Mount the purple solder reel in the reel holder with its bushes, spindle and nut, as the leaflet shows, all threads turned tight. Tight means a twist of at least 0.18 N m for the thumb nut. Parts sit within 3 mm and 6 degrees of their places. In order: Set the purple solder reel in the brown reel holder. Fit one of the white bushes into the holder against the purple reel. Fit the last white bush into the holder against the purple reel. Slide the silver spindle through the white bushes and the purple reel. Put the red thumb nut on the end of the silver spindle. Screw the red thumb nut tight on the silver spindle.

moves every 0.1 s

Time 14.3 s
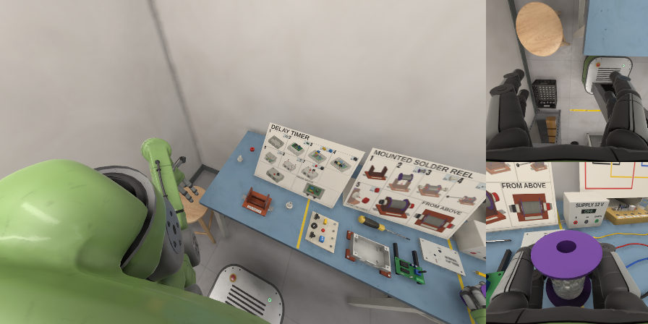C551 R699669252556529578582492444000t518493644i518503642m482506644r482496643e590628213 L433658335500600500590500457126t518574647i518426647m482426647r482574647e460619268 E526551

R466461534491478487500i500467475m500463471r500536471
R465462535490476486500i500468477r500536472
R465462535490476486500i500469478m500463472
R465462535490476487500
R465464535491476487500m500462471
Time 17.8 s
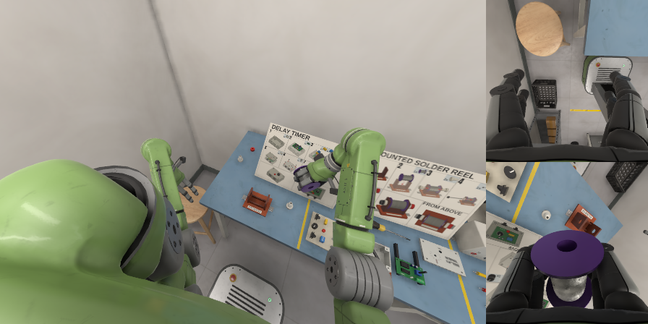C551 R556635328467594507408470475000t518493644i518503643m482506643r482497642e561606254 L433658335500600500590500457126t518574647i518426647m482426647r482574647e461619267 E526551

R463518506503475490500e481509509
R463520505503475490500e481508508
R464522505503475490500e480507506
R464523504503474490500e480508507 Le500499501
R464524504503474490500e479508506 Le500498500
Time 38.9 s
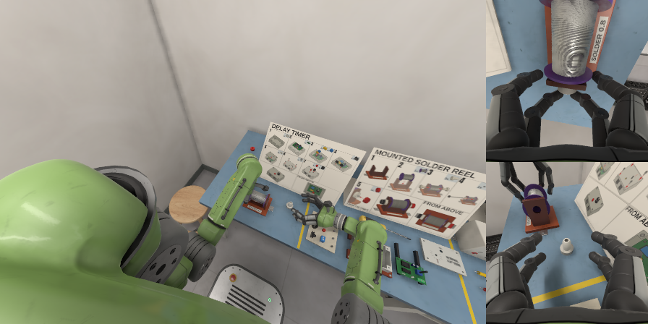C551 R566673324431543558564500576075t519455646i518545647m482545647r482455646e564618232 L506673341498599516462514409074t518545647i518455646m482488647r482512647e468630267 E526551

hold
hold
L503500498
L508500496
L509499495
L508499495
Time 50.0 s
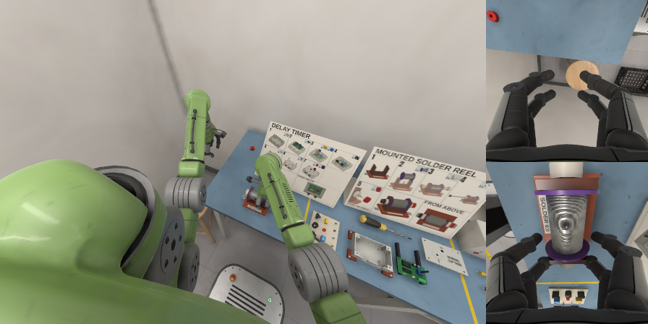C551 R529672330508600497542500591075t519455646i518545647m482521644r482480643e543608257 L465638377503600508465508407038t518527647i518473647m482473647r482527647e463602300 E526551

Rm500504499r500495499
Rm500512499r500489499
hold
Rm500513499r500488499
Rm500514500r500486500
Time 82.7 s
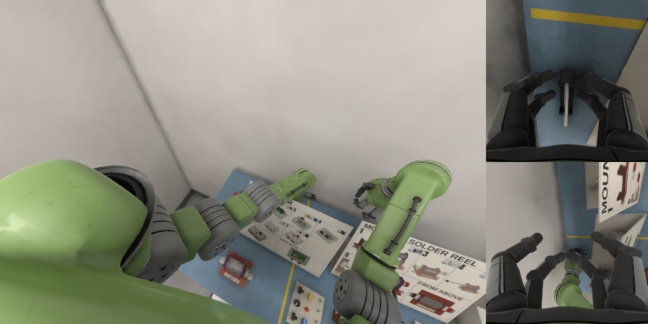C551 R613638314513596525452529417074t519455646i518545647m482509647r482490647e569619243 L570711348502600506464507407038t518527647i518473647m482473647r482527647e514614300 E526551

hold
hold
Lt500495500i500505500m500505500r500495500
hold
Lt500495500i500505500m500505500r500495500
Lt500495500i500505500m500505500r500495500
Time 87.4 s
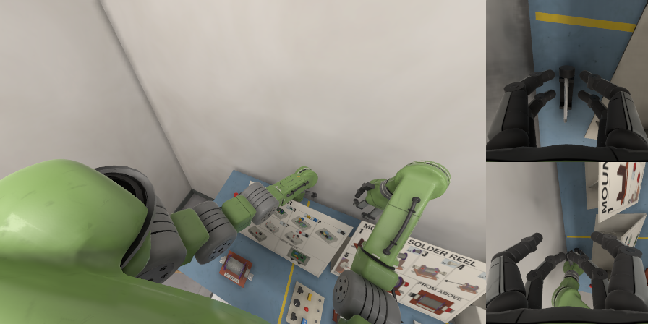C551 R613639314513596525452529417074t519455646i518545647m482509647r482490647e569619243 L570709347502600506465506407038t518527647i518473647m482473647r482527647e514614300 E526551

L499512500
L499506500
hold
L498499499500500500500
hold
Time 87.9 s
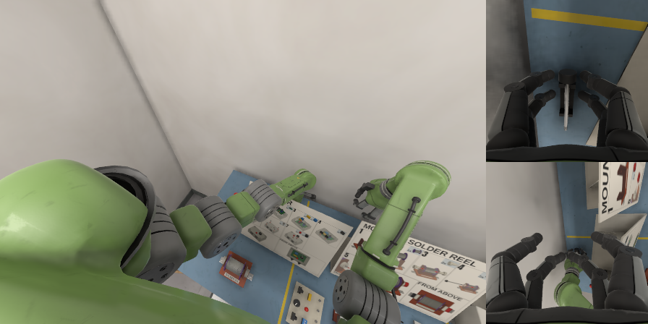C551 R613639314513596525452529417074t519455646i518545647m482509647r482490647e568619242 L570712348502600506465507407038t518527647i518473647m482473647r482527647e515613301 E526551

hold
Lt500499500i500501500m500501500
Lt500494500i500506500m500505500r500495500
hold
Lt500494500i500506500m500505500r500495500
Lt500494500i500506500m500506500r500495500
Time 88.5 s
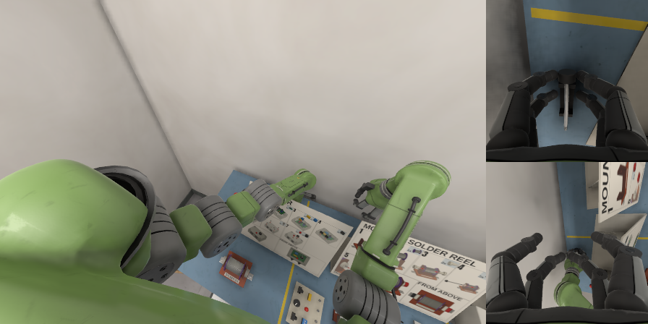C551 R613639314513596525452529417074t519455646i518545647m482509647r482490647e568619243 L570713348502600506465506407026t518521647i518478647m482478647r482523647e515613301 E526551

Lt500494500i500506500m500505500r500495500
Lt500499499i500501499m500506500r500495500
Lt500500499m500506500r500495500
Lm500506500r500495500
Lm500506500r500495500
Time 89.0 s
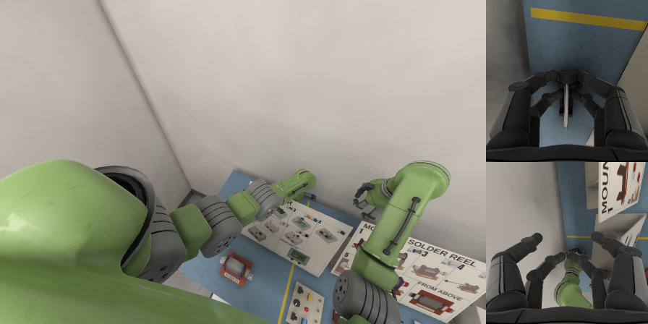C551 R613639314513596525452529417074t519455646i518545647m482509647r482490647e568619243 L570713348502600506465506407025t518520647i518479647m482486647r482515647e516613301 E526551

Li500501500m500506500r500495500
Lm500506500r500495500
Lm500501500r500495500
Lm500500499r500495500
Lt500495498i500506498m500508496r500495497
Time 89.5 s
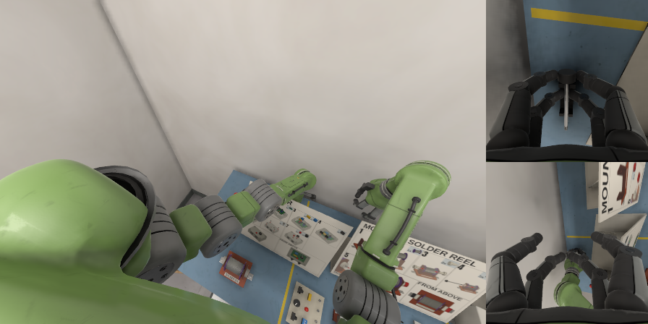C551 R613639314513596525452529417074t519455646i518545647m482509647r482490647e568619242 L570712348502600506465506407026t518520647i518479647m482489648r482510647e516613301 E526551

Lt500491497i500513496m500516493r500489495
Lt500487495i500520493m500522490r500483491
Lt500487495
Li500517493
Lr500482491
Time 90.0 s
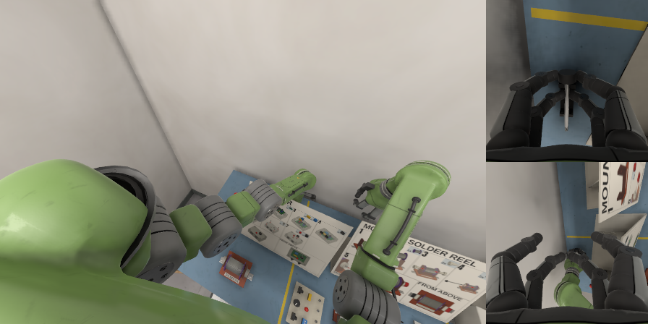C551 R613639314513596525452529417074t519455646i518545647m482509647r482490647e568619242 L570713348502600506465506407022t518519646i518481646m482492647r482510646e515613301 E526551

Lm500519491
hold
L498497499
L498493499
L498490498
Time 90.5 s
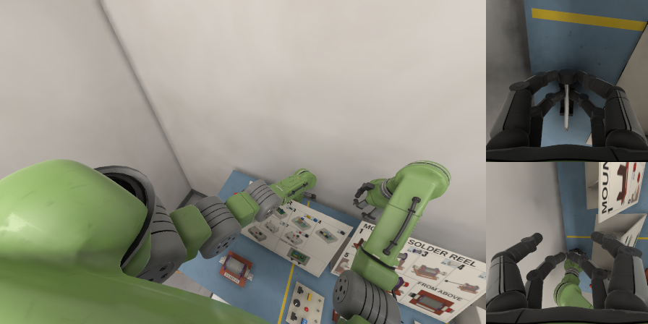C551 R613639314513596525452529417074t519455646i518545647m482509647r482490647e568619242 L570712348502600506465507407022t518519646i518481646m482492647r482509646e515614301 E526551

L498489498
L498488498
L499487499
L498490498
hold
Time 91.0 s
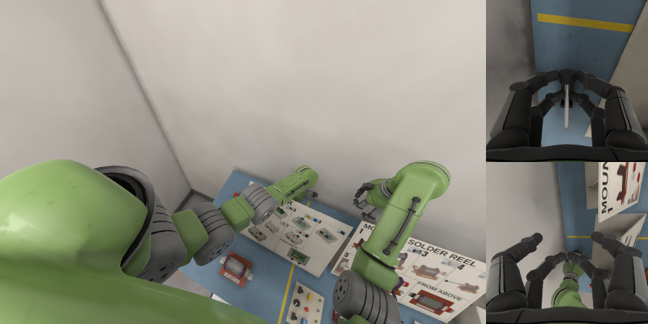C551 R613639314513596525452529417074t519455646i518545647m482509647r482490647e569619243 L570706347502600506465507407022t518519646i518481646m482492647r482509646e512614299 E526551

hold
hold
hold
L499496499
L498485499
L498471498
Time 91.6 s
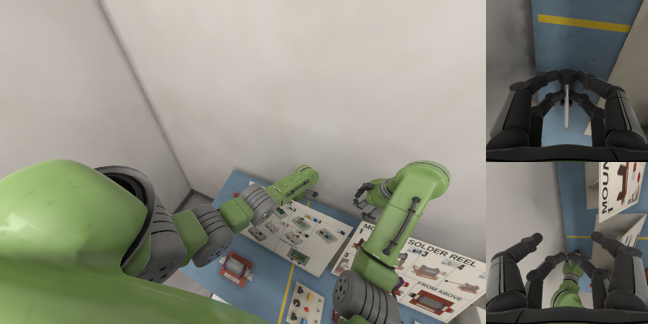C551 R613639314513596525452529417074t519455646i518545647m482509647r482490647e568619242 L570704347502600506465506407022t518519646i518481646m482492647r482509646e512614298 E526551

L498456496
L498447495
L497442495e494489494
L497441496500501501500
L496441496500505501500
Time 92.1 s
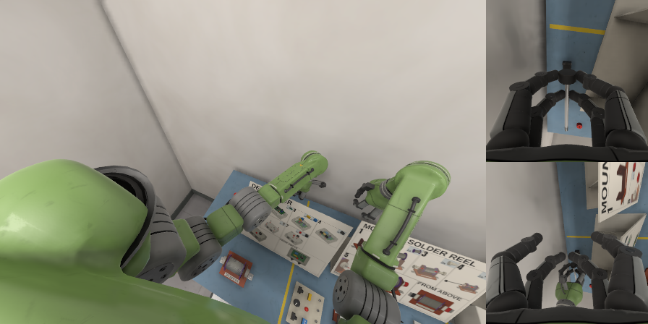C551 R613639314513596525452529417074t519455646i518545647m482509647r482490647e569619243 L569677345503600507464508407022t518519646i518481646m482492647r482509646e507610294 E526551

L493441496501509501500
L489444496502516501500
L485448496503522502500
L481458496504526502500
L479467496505527502500
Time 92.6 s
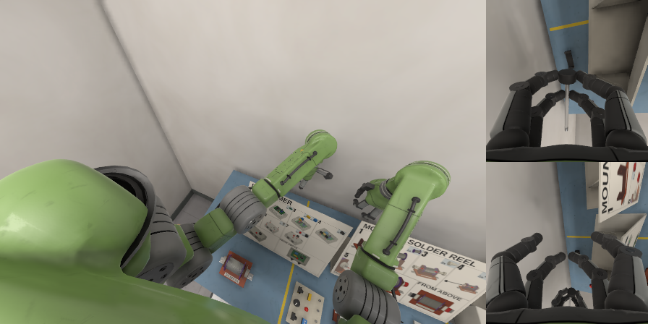C551 R613639314513596525452529417074t519455646i518545647m482509647r482490647e568619243 L563650344504599512437512423022t518519646i518481646m482492647r482509646e501603289 E526551

L478476496506528503500
L477482496507528503500
L477487496507527504500
L477490496507527504500
L477492496506528504500
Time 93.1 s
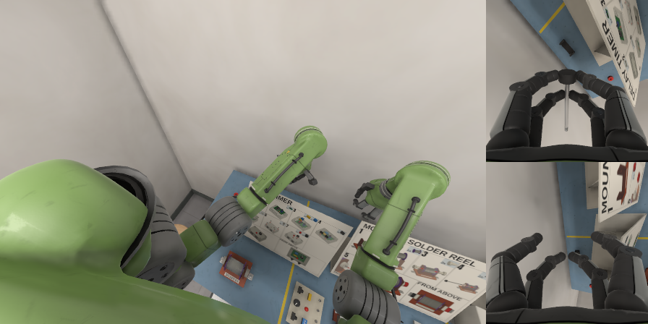C551 R613639314513596525452529417074t519455646i518545647m482509647r482490647e569619243 L554641342507598520410515460022t518519646i518481646m482492647r482509646e492607283 E526551

L477494496506527504500
L478495497506527505500
L480496498506527505500
L482497498505527506500e489511496
L483499498504527507500
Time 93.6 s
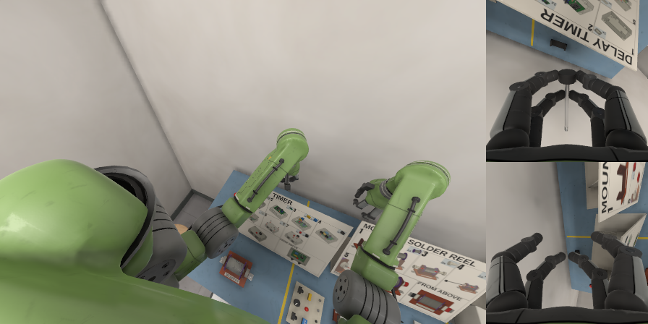C551 R613638314513596525452529417074t519455646i518545647m482509647r482490647e569619243 L542638341512596526402508516022t518519646i518481646m482492647r482509646e483613278 E526551

L483499500504527507500i500516494m500518492r500481490
L484499500504527507500
L485499500504527507500
L485500500504526507500
L486500501504526507500
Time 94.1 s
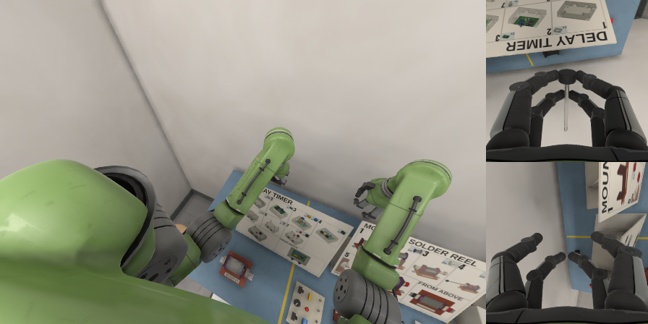C551 R613638314513596525452529417074t519455646i518545647m482509647r482490647e569619243 L534637341514595527421494561022t518519646i518481646m482491647r482509646e479616276 E526551

L487500502504527508500
L488499503504527508500
L488499504504527507500
L488499504504526508500
L488500504504526508500
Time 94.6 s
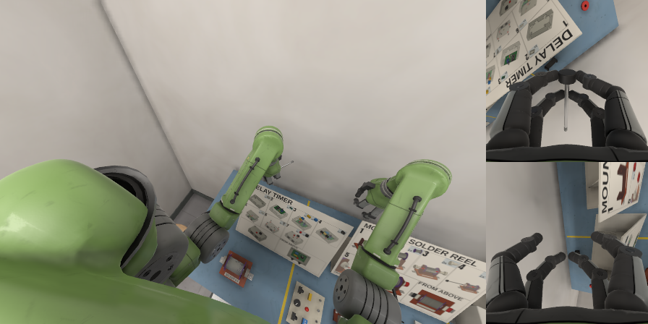C551 R613638314513596525452529417074t519455646i518545647m482509647r482490647e569619243 L528638343514595527461480590022t518519646i518481646m482491647r482509646e477619277 E526551

L487499505504526508500
L486499506504527508500e496499501
L486499506504527508500e495497500
L486500505504526508500e495499501
L486500505504525508500e497501501
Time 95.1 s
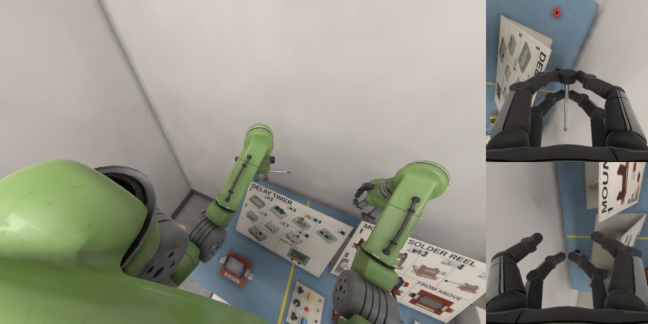C551 R613639314513596525452529417074t519455646i518545647m482509647r482490647e569619243 L521638347513595527511472595022t518519646i518481646m482491647r482509646e475620277 E526551

L487499505503523507500e497500501
L489499504503519505500e497499502
L492499503502514504500e498500501
L495499501e499500502
L498499499501502501500e500500501
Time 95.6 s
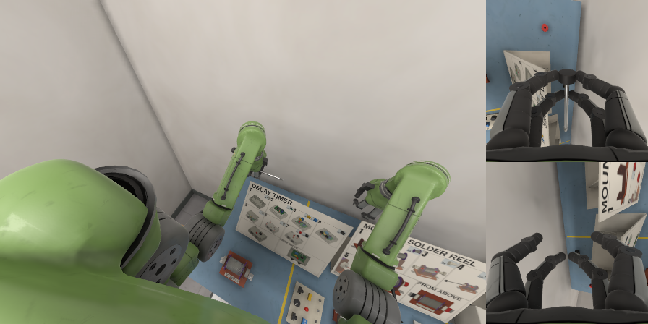C551 R613639314513596525452529417074t519455646i518545647m482509647r482490647e569619243 L516639349513596527541471586022t518519646i518481646m482491647r482509646e474620277 E526551

L499499499e500500501
Le500500502
hold
E498500
E482503
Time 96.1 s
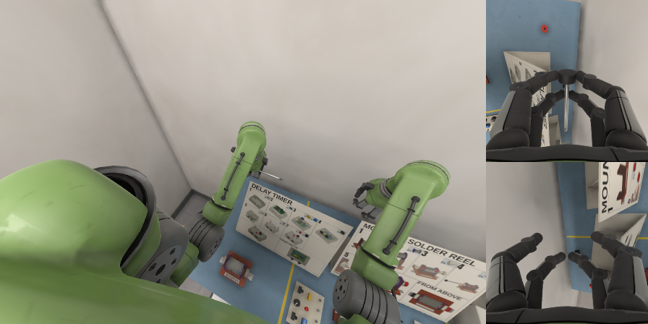C551 R613639314513596525452529417074t519455646i518545647m482509647r482490647e569619243 L516638349512595527542470586022t518519646i518481646m482491647r482509646e474620277 E526551

E452508
E419514
E393518
E384519
E395518
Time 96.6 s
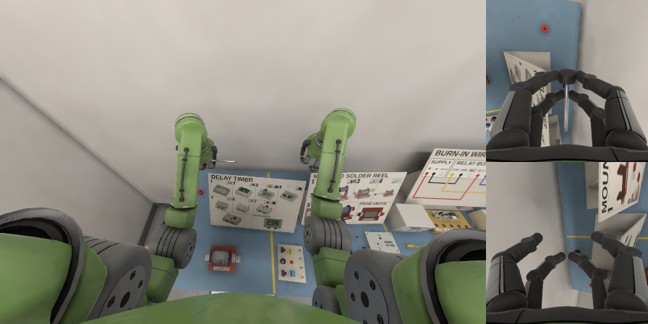C556 R563637355501596529494529404074t519455646i518545647m482509647r482490647e555617272 L461637343499595530499470595022t518519646i518481646m482491647r482509646e455619260 E499555

E424513
hold
hold
hold
hold
hold
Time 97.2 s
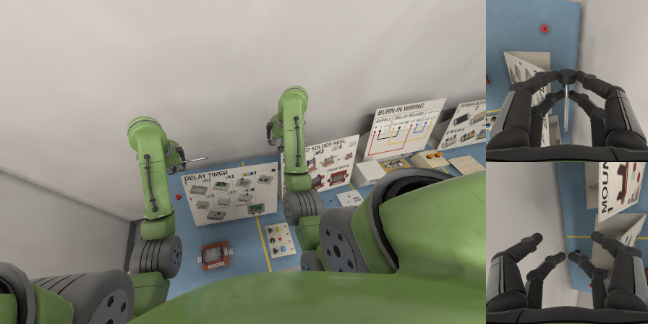C558 R536636365495596528513529405074t519455646i518545647m482509647r482490647e546617282 L438636333493595529480470593022t518519646i518481646m482491647r482509646e450618250 E487557

hold
hold
B496501501
B486503506
B471506512
B457509517
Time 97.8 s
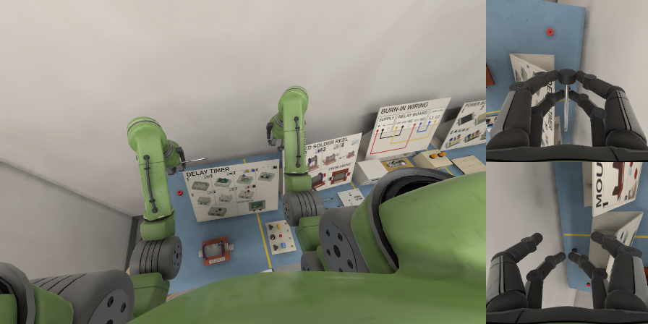C558 R536637364495596527513528405074t519455646i518545647m482509647r482490647e545616278 L438636331493596528480471594022t518519646i518481646m482491647r482509646e450618246 E487557

B447512521
B443513523
B443512523
B449511520
B459509517
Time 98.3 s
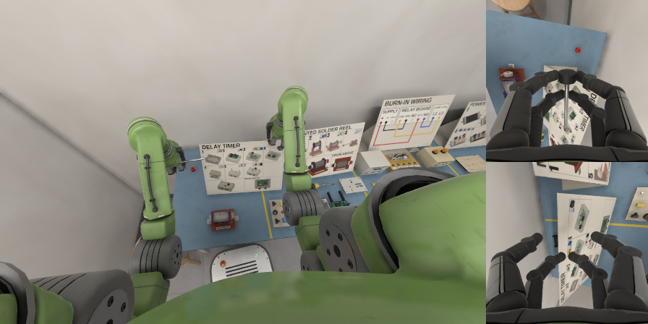C557 R536635366495596529514529405074t519455646i518545647m482509647r482490647e546617285 L439636334493595529480470593022t518519646i518481646m482491647r482509646e451618254 E488557

B472506511
B487503506
B498503508
B502508520
B501515535
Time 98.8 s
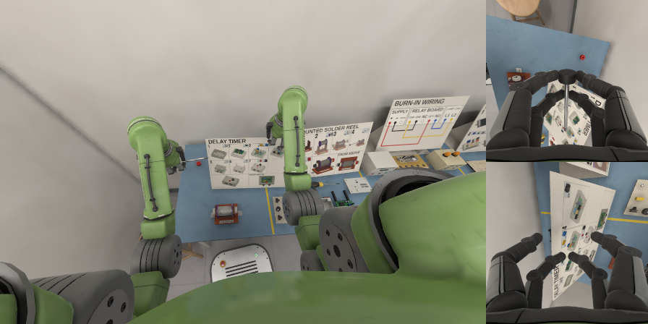C558 R535637365494596528513528405074t519455646i518545647m482509647r482490647e545617281 L438636333492596529480470593022t518519646i518481646m482491647r482509646e449618251 E487557

L496500497500500499500 B500521549
B500525560
B500529568
B500531573
B499531574
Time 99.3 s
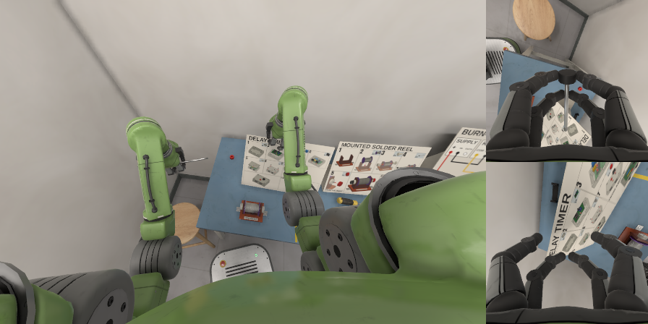C558 R536636365495596528514529405074t519455646i518545647m482509647r482490647e550617281 L439636333493596529480470593022t518519646i518481646m482491647r482509646e453618252 E487557

B500529571
B500526564
B500523555
B500518543
B501512529
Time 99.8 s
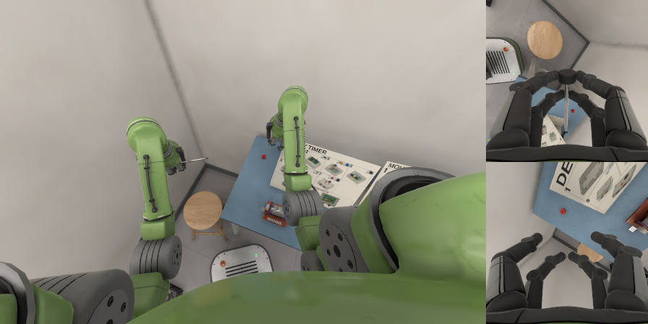C558 R536636365495596528514529405074t519455646i518545647m482509647r482490647e548617282 L439636333494596529480470593022t518519646i518481646m482491647r482509646e452618251 E488557

B500505513
hold
L505499501
hold
hold
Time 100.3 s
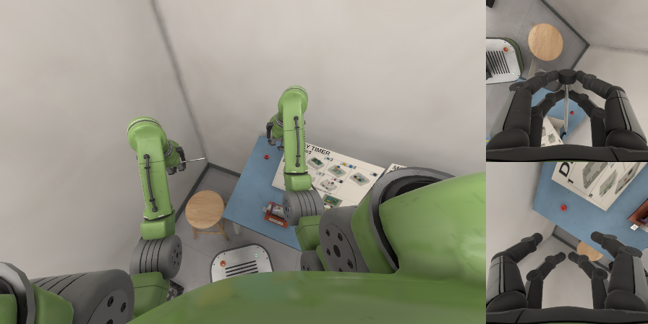C558 R536636365495596528513529405074t519455646i518545647m482509647r482490647e544617282 L438636333493596529480471593022t518519646i518481646m482491647r482509646e449618250 E487557

hold
hold
hold
hold
hold
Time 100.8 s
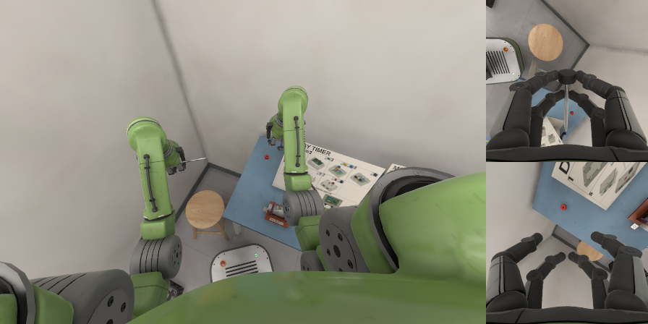C558 R536636365495596528513529405074t519455646i518545647m482509647r482490647e546617282 L439636333493596529480470593022t518519646i518481646m482491647r482509646e450618251 E487557

hold
R500503499e500503501 L500503499e500503501
R500509499e500510501 L500509499e500510501
R499516499e500517501 L499516499e500517501
R500522499e500522500 L500523499e500522500
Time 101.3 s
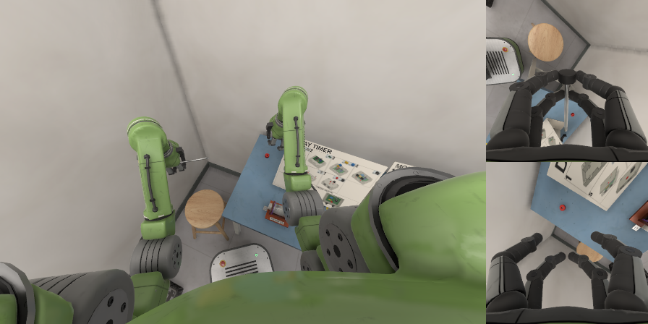C558 R536637365495596528513529405074t519455646i518545647m482509647r482490647e546616282 L438636333493596529480470593022t518519646i518481646m482491647r482509646e450617251 E487557

R500528499e500526499 L500528499e500526499
R500527499e500526500 L501526498e500526500
R500524498e500525500 L500523498e500524501
R500522498e500523501 L500522499e500523501
R500522498e500523501 L500522499e500523501
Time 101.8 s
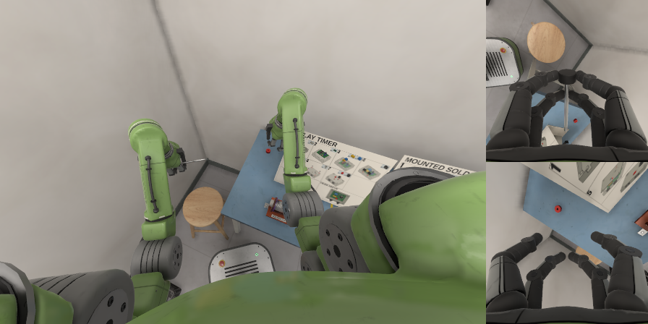C558 R536638365495596528513529405074t519455646i518545647m482509647r482490647e545617282 L438638333493596529480470593022t518519646i518481646m482491647r482509646e450618250 E487557

R500522499e500523501 L500522499e500523501
R500522499e500523501 L500522499e500523501
R500520499e500521501 L500521499e500522501
R500516499e500518502 L500516499e500518502
R500509499e500512502 L500508499e499512503
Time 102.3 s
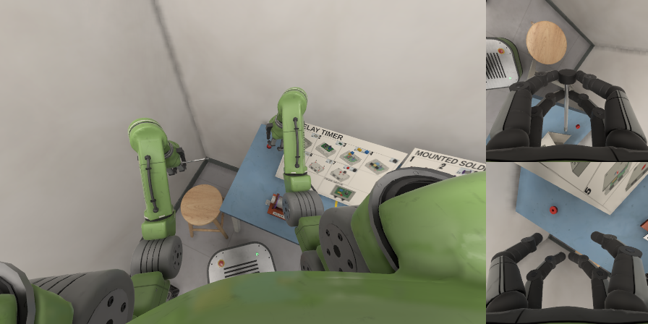C558 R536637365495596528514529405074t519455646i518545647m482509647r482490647e546617282 L438637333493596529480471593022t518519646i518481646m482491647r482509646e450619250 E487557

Le500505502
L500500498
hold
hold
hold
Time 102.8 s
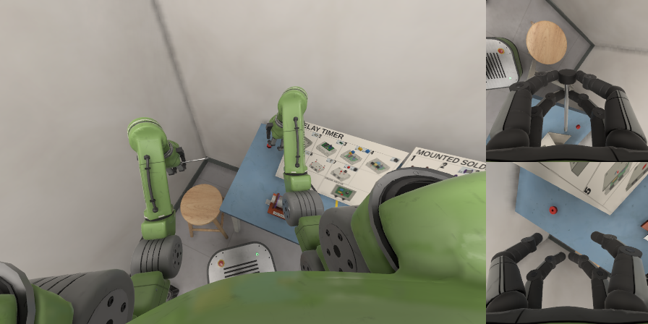C558 R536637365495596528513529405074t519455646i518545647m482509647r482490647e546617282 L439637333493596529480470593022t518519646i518481646m482491647r482509646e450619251 E487557

R494509510499502500500t500511500i500489500m500525500r500476500
R487520522497505500500
R484532532496507500500
R486539537496509499500
R496544538496510499500
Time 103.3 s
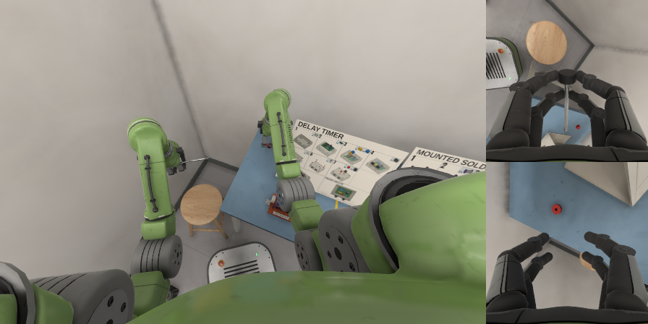C558 R530652379498598521503521402052t518466647i518534647m482533647r482467647e542618293 L439637333493596529480470593022t518519646i518481646m482491647r482509646e450619251 E487557

R507545534496510500500
R517542526496509500500
R523535518497508500500
R522525512498506499500
R517518507499504499500
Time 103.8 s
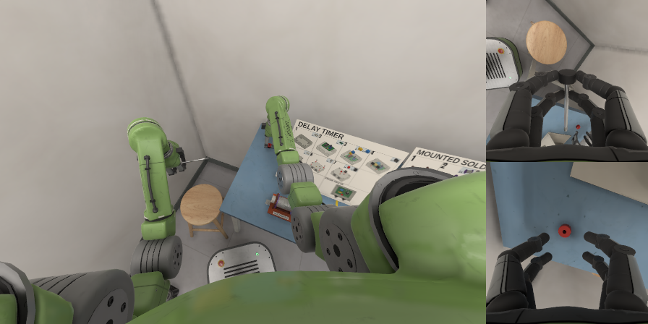C558 R539670391501599513489513401052t518466646i518534647m482534647r482466647e544617305 L439637332493596529480470593022t518519646i518481646m482491647r482509646e450619250 E487557

R509509503
R503503500501501500500 Lt500486495i500515495m500519491
hold
hold
R500508501t500503500i500497500m500497500r500503500
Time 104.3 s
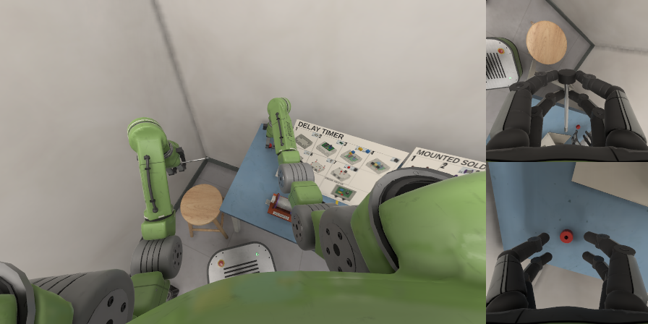C558 R540672392502599514488514402052t518466646i518534647m482534647r482466647e545617306 L439637333493596529480470593022t518518646i518481646m482491647r482509646e450619250 E487557

R500518502t500505500i500495500m500495500r500505500
R501521502t500505500i500495500m500495500r500505500
R501517502t500505500i500495500m500494500r500505500
R500513501t500505500i500495500m500494500r500505500
R500510500t500505500i500495500m500494500r500505500
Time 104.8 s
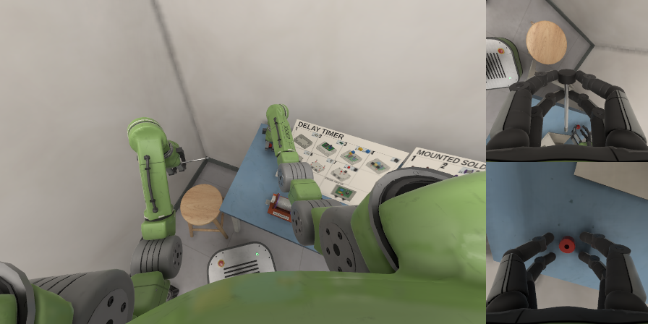C558 R541682393502599513488513402037t518474647i518527647m482526647r482473647e545618307 L439637333493596529480471593022t518518646i518481646m482491647r482509646e450619250 E487557

Rt500505500i500495500m500494500r500505500
R500501499t500505500i500495500m500494500r500505500
Rt500505500i500495500m500494500r500505500
Rt500505500i500495500m500494500r500505500
Rt500505500i500495500m500494500r500505500
